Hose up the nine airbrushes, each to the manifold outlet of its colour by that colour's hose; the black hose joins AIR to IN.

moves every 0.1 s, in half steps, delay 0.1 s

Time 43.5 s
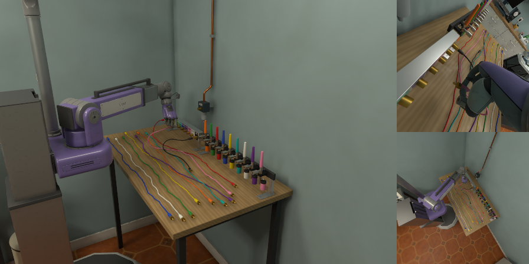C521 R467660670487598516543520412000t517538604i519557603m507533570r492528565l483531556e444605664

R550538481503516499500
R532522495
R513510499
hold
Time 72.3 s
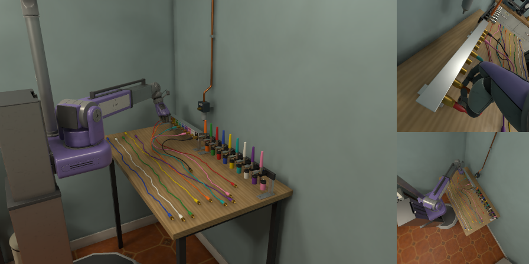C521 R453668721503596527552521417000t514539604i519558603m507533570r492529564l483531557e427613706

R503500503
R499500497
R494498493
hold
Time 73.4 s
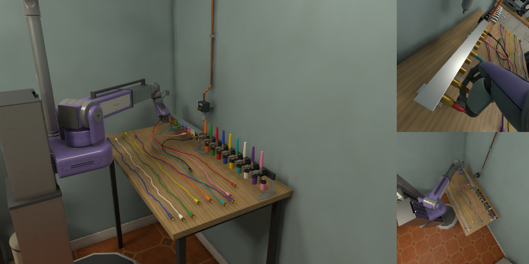C521 R453668721502596526553521418000t517538604i520557603m507533570r492529564l483531557e426613705

R500500500r500500499
R498500499t500499499i499501500r500500499
R497500497t500498500
R495498496t500494501i499505501m500500501r500500501l500500501
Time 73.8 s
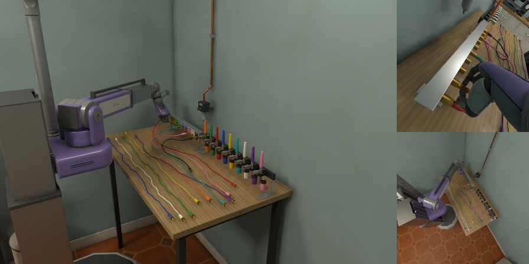C521 R453668721502596526553521418000t517537604i519559603m507533570r493529564l483531557e426613705

R492494493t500491502i499507502m500500503r499501505l500500502
R488476487500498500500t501494501i499508502m500502510r499501506l500500508
R481458478500494500500t501498499i500503501l500500506
R464444467497476501500m499503509r499502508l500501509
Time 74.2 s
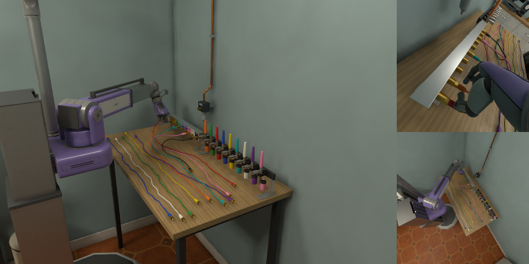C521 R451665719502596526554521418006t517529606i518567605m507533576r492529570l483530561e424611703

R447442460493458502500t500501499i500498500m499502508r499502507
R434460460491444501500m499502507r500501504l500501505
R428482464491438501500r500500502
R430502471491436501500r500500501l500501502
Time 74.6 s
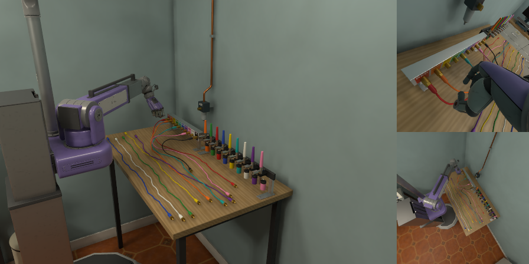C521 R439656712494598521576518438006t517530604i518566605m506536586r491531577l482531568e414603693

R430512475491438501500l500501502
R431518478490436498500l500501502
R433522479490436498500
R433530479493438497500
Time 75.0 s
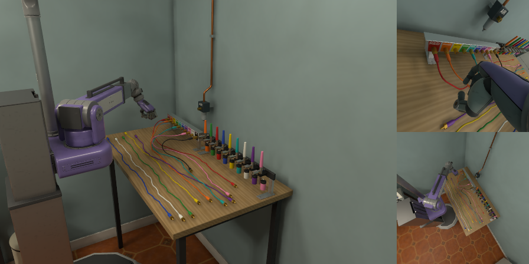C521 R425659706488599510596514476006t517530604i518566605m506536587r491531578l482532570e401605681

R431540480493438497500
R436552482493440495500
R446562484495446496500
R464562488496464499500
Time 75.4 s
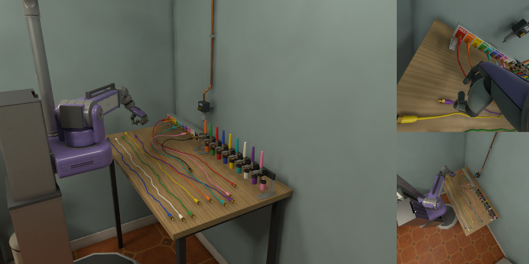C521 R412668702489599499598511518006t517530604i518566605m506536587r491531578l482532570e390612670

R479550492498482499500
R493528497
R499510497
hold
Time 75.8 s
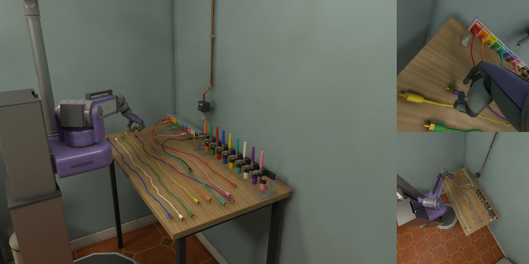C521 R408677701491599496595510530006t517530604i518566605m506536587r491531578l482532570e386620666

hold
R501512498502482501500
R499528497502466501500
R498534495502472501500
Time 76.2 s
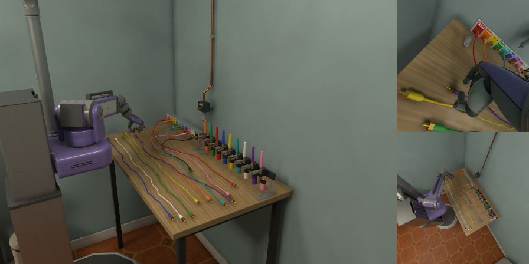C521 R408679701490599496592510537006t517530604i518566605m506536587r491531578l482532570e386621665

R499530497500488500500
R499524497
R499518497
R499510497
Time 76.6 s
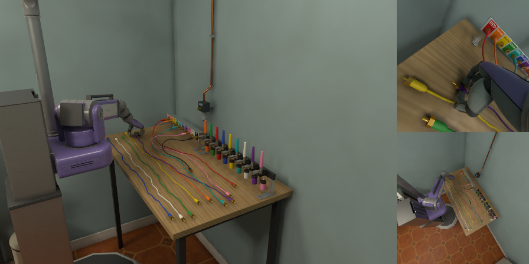C521 R407685701491599495589510545006t517530604i518566605m506536587r491531578l482532570e387626663

R501506498
hold
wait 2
Rt500504500i500498501
R498504499t500505500i500496500
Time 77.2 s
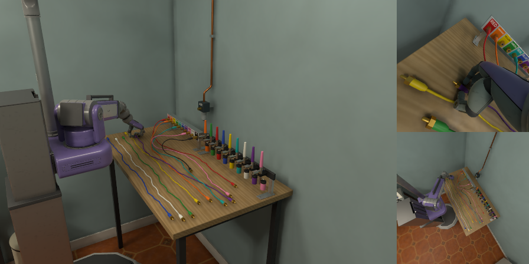C521 R408686701491600496589510545006t517530604i518565604m506536587r491531578l482532570e387627662

R497506501499500502500
Rt500503500i500496500
R500504500i500496500
R500504500t500499500i500499501
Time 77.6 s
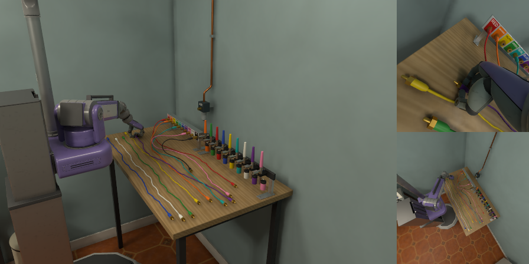C521 R407687701491599496589510545000t517535604i519560603m506536587r491531578l482532570e387628663

Rt501507495i501493497m500499498r500499498l501500499
R498504499t503518488i504485490m501498496r500499496l501499497
Rt504524482i505480483m501498496l501499496
Rt504523484i505481485m500498496r500499496l502499496
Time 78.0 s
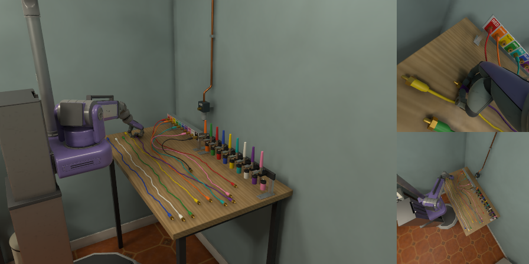C521 R407687701490599496589511545000t517536603i519557602m506535585r491531577l482532569e387628663

Rt504525483i505479484m500498496r500499496l502500496
Rm500498496r500499496l501500496
Rm500499496r500499496l501499496
Rm500499496r500499496l500499496
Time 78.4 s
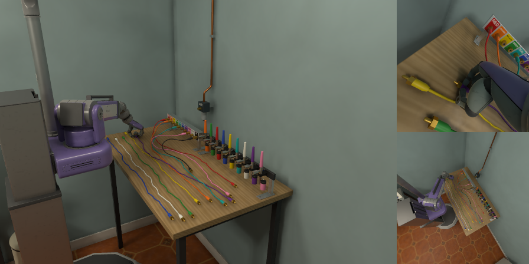C521 R407687701490599496589511545000t518537603i519557602m507533580r492530573l484531563e387628663

Rt504524481i505479483m500499496r500499496l500500497
R503490499m500499496r500499496l500500498
R504466500m500499496r500499496l500501498
R509434499500506500500
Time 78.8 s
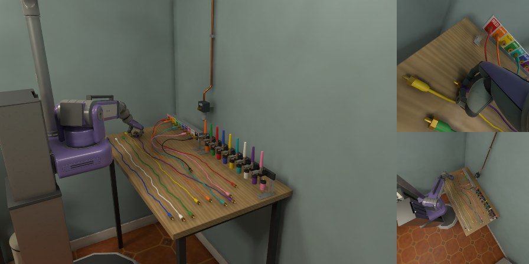C521 R407686701490599495589511545000t517538604i519557602m507532575r492528568l483530559e387627663

R519400495500518500500m500500497r500500497
R534388485500532500500
R551388474499548502500
R566402463499558502500m500501498r500501497
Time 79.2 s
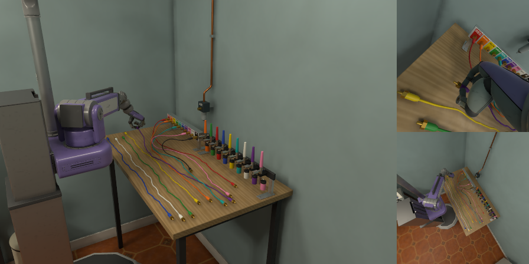C521 R411669700490599497593511535000t517538604i519557603m507531571r492528566l483531557e389614664

R572414457499564502500
R576432452500568500500
R581450452500568500500
R586468450500568500500
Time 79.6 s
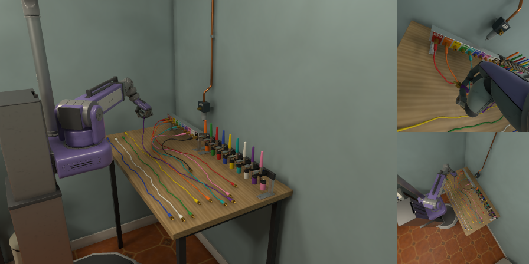C521 R424652693488599502599512493000t517538604i519557603m507532569r492529564l483531557e398599665

R587486448499566502500
R588506448499568502500
R590524449500568500500
R590542451500566500500
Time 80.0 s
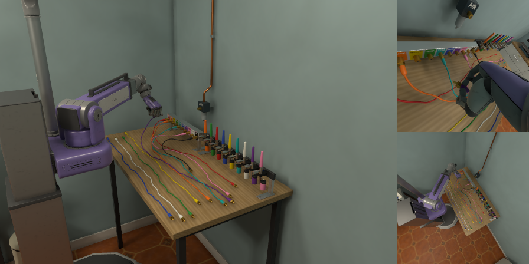C521 R442649684488599508585514449000t517538604i519557603m507532569r492529564l483531557e414596667

R592554452500564500500
R591564458500560500500
R587566469500552500500
R573558483500536500500
